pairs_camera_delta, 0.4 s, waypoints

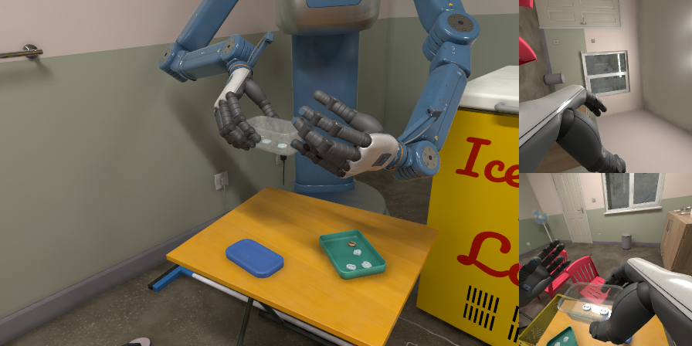R 9 -98 932, 54 83 -12, -65 33 -69, 67, tips 22 16 177, 30 105 178, 5 104 178, -18 102 172, -39 101 155. L 106 -125 728, -82 -57 3, 33 -43 84, 114, tips 22 1 177, 30 -134 178, 6 -134 178, -18 -74 170, -48 -101 160. Camera 1105, -6 -92 -39

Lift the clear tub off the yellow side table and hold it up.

R: position x=-28 y=-46 z=-89 rotation rx=-1.2 ry=-11.5 rz=-4.7 grip=-14 thumb thumb_x=+1 thumb_y=+27 thumb_z=-3 index index_x=-1 index_y=-16 index_z=-3 middle middle_x=+0 middle_y=-8 middle_z=-2 ring ring_x=+1 ring_y=-3 ring_z=+0 little little_x=+0 little_y=+0 little_z=+0 | L: position x=+6 y=+4 z=+12 rotation rx=-0.4 ry=-1.2 rz=+3.0 grip=+1 thumb thumb_x=+0 thumb_y=+0 thumb_z=+0 index index_x=+0 index_y=-1 index_z=+0 middle middle_x=+0 middle_y=+0 middle_z=+0 ring ring_x=+0 ring_y=+0 ring_z=+0 little little_x=+0 little_y=+0 little_z=+0
